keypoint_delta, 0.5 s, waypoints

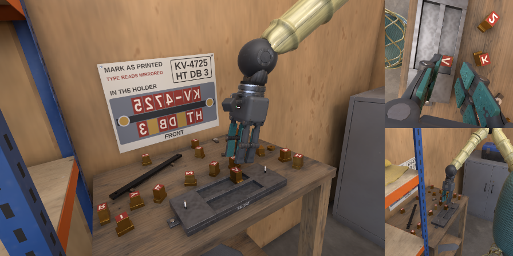R 97 229 441, -22 97 -9, -36 0 93, 34. Base. Camera 316, -4 32 95, 99 11 0

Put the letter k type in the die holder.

R443502517502507523576507524 B500500500
